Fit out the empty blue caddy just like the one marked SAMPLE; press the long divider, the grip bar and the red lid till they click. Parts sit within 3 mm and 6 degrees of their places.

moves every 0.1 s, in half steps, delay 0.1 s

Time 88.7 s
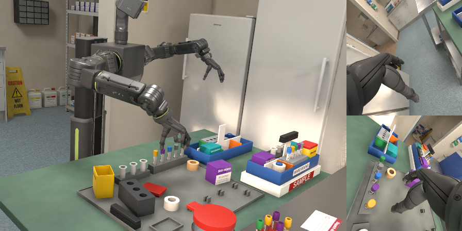C516 R509611544500600502594499534070t513498605i520580606m505580606r492533555l482533550e422558566 L561584750500600500404500529081t513510603i518411604m503410605r489410602l476412586e490555813

B482473500
B475463500
B469455500
B465449500
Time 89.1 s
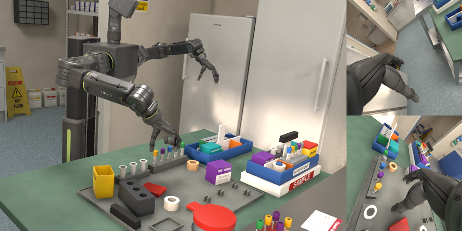C516 R498611536500600501594500534070t513498605i520580606m505580606r492533555l482533550e413558559 L550584742500600500404500529081t513510603i518411604m503410605r489410602l476412586e481556806

B462445500
B461444500
B463445500
B466449500
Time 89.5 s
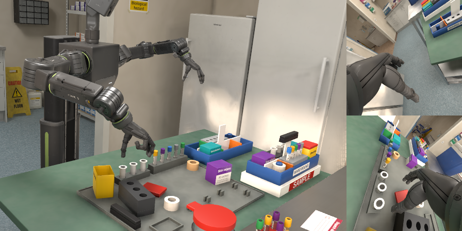C516 R474611516500600502594499534070t513498605i520580606m505580606r492533555l482533550e387558538 L526583723500600500404500529081t513510603i518411604m503410605r489410602l476412586e455555786

B469455499
B474464499
B481473500
R502496508 B489484501
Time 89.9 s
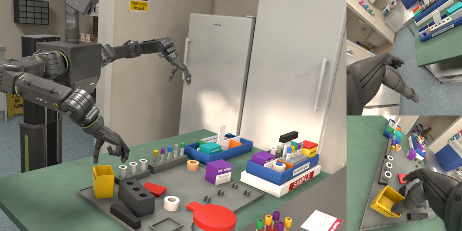C516 R459612505500600502594499534070t513498605i520580606m505580606r492533555l482533550e375558529 L511583711500600500404500530081t513510603i518411604m503410605r489410602l476412586e443555776

hold
hold
hold
hold
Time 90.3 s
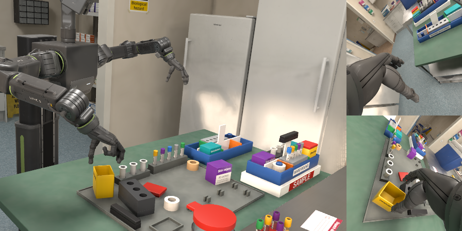C516 R458611504500600501594500534070t513498605i520580606m505580606r492533555l482533550e371558526 L510584710499600500404500529081t513510603i518411604m503410605r489410602l476412586e439555773

hold
hold
hold
hold
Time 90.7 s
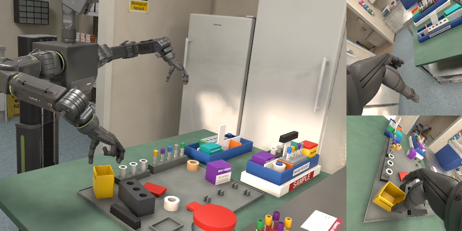C516 R457611503500600502594499534070t513498605i520580606m505580606r492533555l482533550e371558526 L509583710500600500404500529081t513510603i518411604m503410605r489410602l476412586e439555773

hold
hold
hold
R494498502498500501500
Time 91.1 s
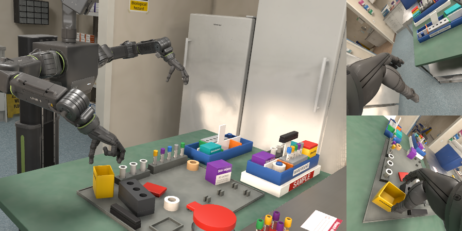C516 R458611503500600502594499534070t513498605i520580606m505580606r492533555l482533550e371558526 L509584710500600500404500529081t513510603i518411604m503410605r489410602l476412586e438555773

R493498504496502499500
R493498504
hold
hold
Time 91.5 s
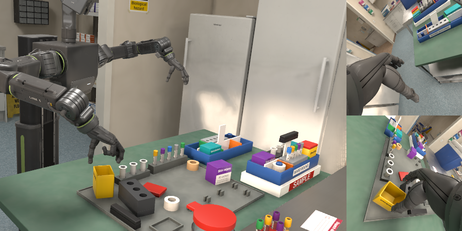C516 R457611504500600500594500534070t513498605i520580606m505580606r492533555l482533550e370558526 L509584710500600500404500529081t513510603i518411604m503410605r489410602l476412586e438555773

hold
R498498501
hold
R496500501
R497516503500496500500
R497532503
R499544502501494502500
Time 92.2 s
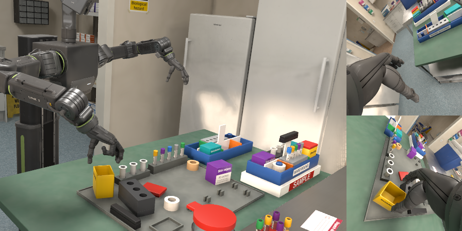C516 R457612504500600500594500534070t513498605i520580606m505580606r492533555l482533550e369559526 L509584710500600500404500529081t513510603i518411604m503410605r489410602l476412586e439555773

R499548502t500502500i500499500m500498500
R498542501500498500500t500505500i500497500m500496500
R499532502m500496500
Rt500504500i500497500m500495500
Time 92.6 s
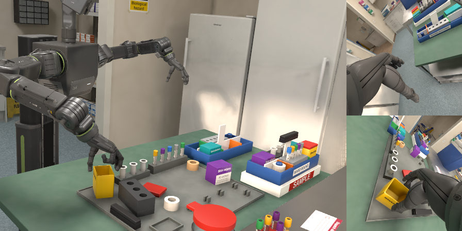C516 R457619504500600500593500536064t513501605i520578606m505577606r492533555l482533550e371560525 L510584710500600500404500529081t513510603i518411604m503410605r489410602l476412586e439555773

R498508501t500504500i500497500m500495500
Rt500504500i500497500m500495500
Rt500504500i500497500m500495500
Rt500504500i500497500m500495500
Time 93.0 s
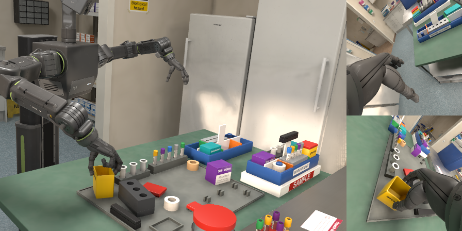C516 R457621504500600500593500536056t513505605i520575606m505572606r492533555l482533550e372560525 L509584710500600500404500529081t513510603i518411604m503410605r489410602l476412586e438555773

Rt500504500i500497500m500495500
Rt500499500i500497500m500500499
Ri500497500
Ri500496500
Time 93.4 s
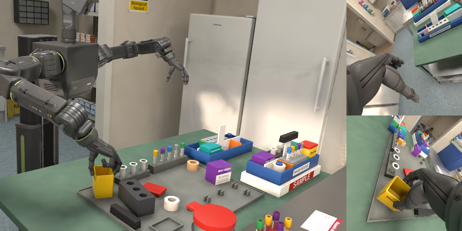C516 R457621504500600500593500536052t513506605i520571606m505570605r492533555l482533550e372560525 L509584710500600500404500529081t513510603i518411604m503410605r489410602l476412586e438555773

hold
Rt500501500i500500499
Rt500507500i499499500m500498500r500500499l500500499
Rt500511500i499497500m500496500r500500497l501500498
hold
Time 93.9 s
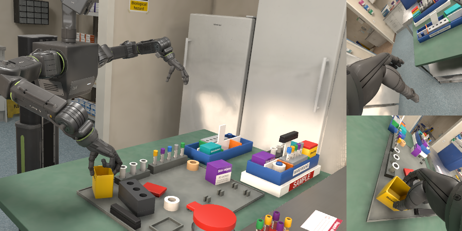C516 R457621504500600500593500536051t513507605i520570605m505570605r492533555l482533549e372560525 L509584710500600500404500529081t513510603i518411604m503410605r489410602l476412586e439555773

R499494502i500494500m500495500l501500498
R499470502m500494499r500500498l500500498
R499440502r500500498l500500498
R502402508500502500500m500495499r500500498l500500498
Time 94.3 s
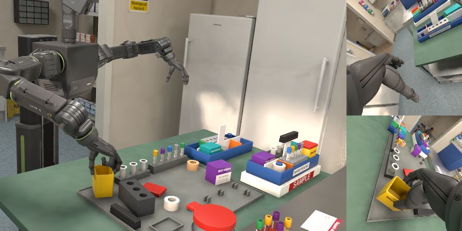C516 R457620504500600500593500536049t513507605i520569606m505569605r492533552l483533547e371560525 L509584710500600500404500529081t513510603i518411604m503410605r489410602l476412586e439555773

R511378517500506500500
R531380541500514500500i500496499r500500498l500501498
R552396568500522500500
R574430593500530500500e527476500
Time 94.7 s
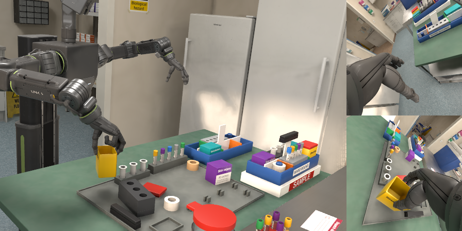C516 R460601508500600500595500531049t513507605i520569605m506569605r492533549l482534544e370557526 L509584710500600500404500529081t513510603i518411604m503410605r489410602l476412586e439555773

R587460608500536500500r500501499l500501499e542474500
R594482618500538500500e557468502
R595492622501540498500e570466504
R596496624501540498500
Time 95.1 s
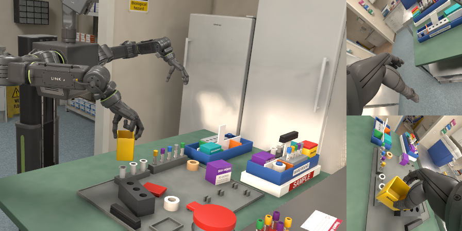C516 R474596525499600500599501512049t513507605i520569605m506569605r492534548l482534543e377553526 L509584710500600500404500529081t513510603i518411604m503410605r489410602l476412586e439555773

R596498624501540498500t501509499r499501499l500501499
R596498624501540498500
R595500622501542498500e620460533
R597500621501542498500e628456545
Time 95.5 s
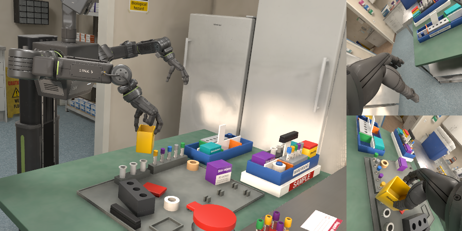C516 R489596544499600500600501491049t513507604i520569605m506569605r491535547l482535543e393547529 L509584710500600500404500529081t513510603i518411604m503410605r489410602l476412586e438555773

R597498621499542498500r500501500
R597498621499542498500
R596498624499542498500
R595498622501540498500
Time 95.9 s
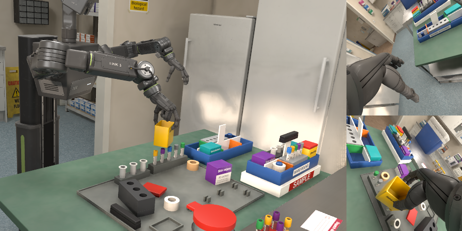C516 R502597560499600500596501472049t513507604i520569605m506569605r491536547l482535543e408542535 L510584710500600500404500529081t513510603i518411604m503410605r489410602l476412586e438556773

R595498622501540498500e633486608
R595498622501540498500e628494622
R595500622499540498500e622502637
R594500620499540498500e614512650
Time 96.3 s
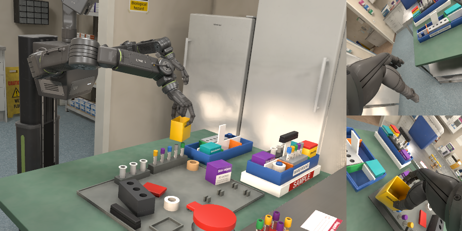C516 R517596578499600500588501452049t513507604i520569605m506569605r491536547l482535543e428539550 L510584710500600500404500529081t513510603i518411604m503410605r489410602l476412586e438555773

R591502617499540498500
R582510607499536498500
R569520590499530498500
R546536563499522498500
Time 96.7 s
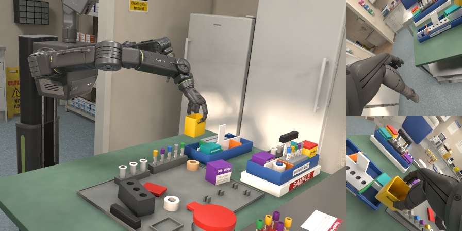C516 R531597596499600500576501435049t513507604i520569605m506569605r491536547l482535543e444542573 L510584710500600500404500529081t513510603i518411604m503410605r489410602l476412586e438556773

R525544536
R508536514
R501522502
hold
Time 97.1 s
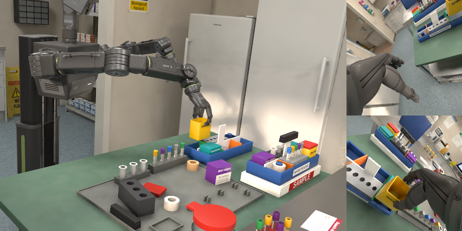C516 R536603603500600500571500430049t513507604i520569605m506569605r491536547l482535543e450549587 L510584710500600500404500529081t513510603i518411604m503410605r489410602l476412586e438556773

hold
hold
R498498499
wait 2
R496516495499498502500
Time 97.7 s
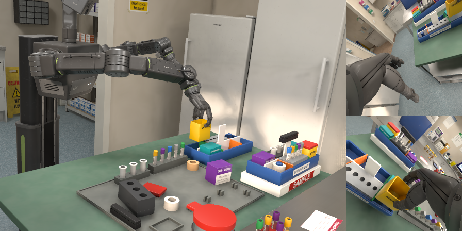C516 R536604603500600500571500430049t513507604i520569605m506569605r491536547l482535543e450550587 L510584710500600500404500529081t513510603i518411604m503410605r489410602l476412586e438556773

R496532493495496506500
R496538493
R496532495
R499520496
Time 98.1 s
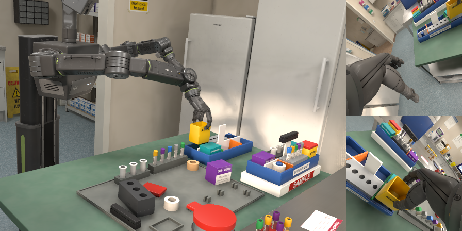C516 R536608602498600498572500431049t513507604i520569605m506569605r491536547l482535543e450552588 L510584710500600500404500529081t513510603i518411604m503410605r489410602l476412586e438556773

R499514498
R499516498e504528507
R498522499
R496534499
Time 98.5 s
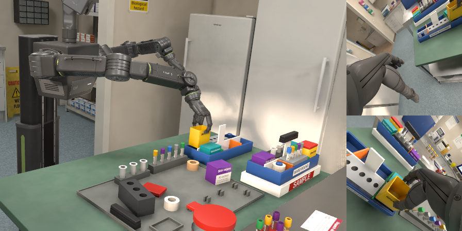C516 R537611602497600498573500431049t513507604i520569605m506569605r491536547l482535543e451556588 L509584710500600500404500529081t513510603i518411604m503410605r489410602l476412586e438556773

R495542497
R495542497e502538506 Le504498499
R495538497t500507500i500497500m500496499e501538504
R496526499t500502500i500499500m500499500e502530506
